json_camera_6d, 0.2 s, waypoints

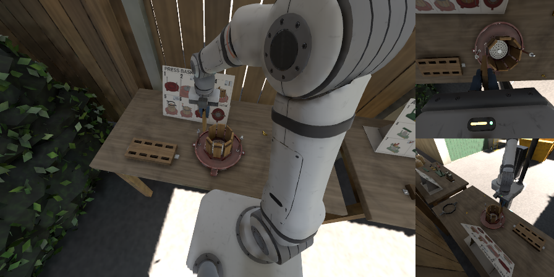R -14 -105 670, -1 55 84, 99 12 -7, 13. Base. Camera 784, 0 -55 -83
{"arm": {"position": [-0.014, -0.105, 0.670], "rotation": [0.141, -0.827, 0.545, 0.990, 0.123, -0.069], "gripper": 0.013}, "base": [0.000, 0.000, 0.000]}

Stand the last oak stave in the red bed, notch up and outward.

{"arm": {"position": [-0.003, -0.073, 0.720], "rotation": [0.180, -0.821, 0.542, 0.984, 0.153, -0.095], "gripper": 0.000}, "base": [0.000, 0.000, 0.000]}
